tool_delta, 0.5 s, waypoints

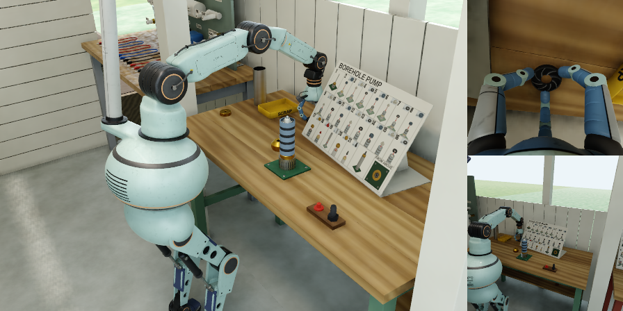R 287 866 1846, 0 100 0, -20 0 98, 45, tips 0 -29 146, 28 16 146, -27 15 146. Base. Camera 880, -3 49 87, 100 6 0

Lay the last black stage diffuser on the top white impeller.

R586453348500500500485t500509497i488493496m512493496
